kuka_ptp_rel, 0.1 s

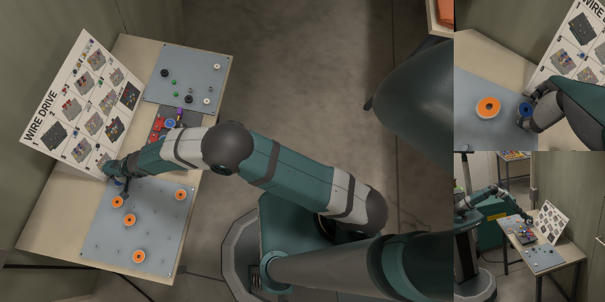R joints -73 60 84 -2 14, 231 649 878, -14 7 -99, 47 88 0, 20, tips 15 23 124, 15 72 125, 7 43 68. Torso joints 728. Base. Camera -61 329 1827, 39 -5 -92, -2 -100 5

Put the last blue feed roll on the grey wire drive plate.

PTP_REL {A1 0.16, A2 -1.68, A3 0.99, A4 0.68, A5 -0.13}
GRIP(5.0)
SET_middle({middle_x 0.0, middle_y 0.0, middle_z -1.4})
